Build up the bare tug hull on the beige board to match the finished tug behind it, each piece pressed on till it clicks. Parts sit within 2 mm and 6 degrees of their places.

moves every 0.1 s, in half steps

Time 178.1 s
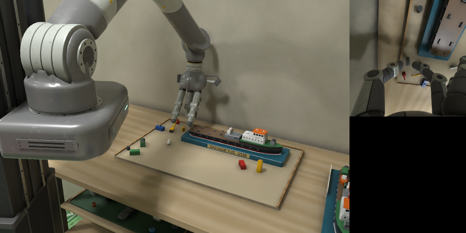C523 R517626557498600493465493407021t500477676i530625657m500521678r470624658e471494502

R499522497
R500510500
hold
hold
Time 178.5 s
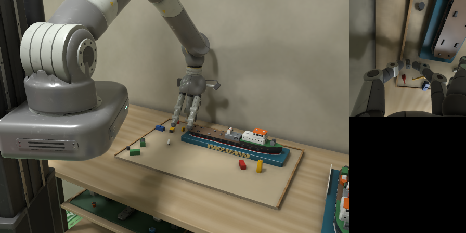C523 R517629557498600493465493407021t500477676i530625657m500521678r470624658e472496503

hold
Rt500506500m500495500
hold
Rm500495500
Rt500506500m500495500
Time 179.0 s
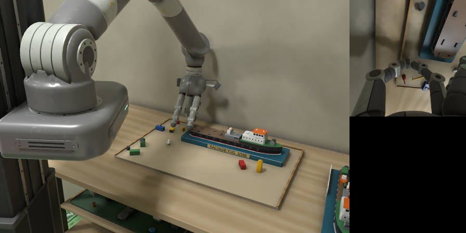C523 R517629557498600493465493407012t500482676i530625657m500517678r470624658e472496503

Rt500505500m500495500
Rt500505500m500495500
Rt500503499i500499501m500495498
R501500498t500510495i500494505m500483492r500497502
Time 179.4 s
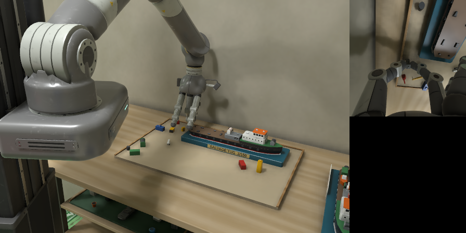C523 R517629557498600494465493407006t500485677i530625657m500514679r470624658e472496503

Rt500518491i500493506m500472485r500494505
Rt500520489i500493506m500470483r500491508
R500488500t500520490i500492506m500469484r500492506
R501468498i500492506r500494504
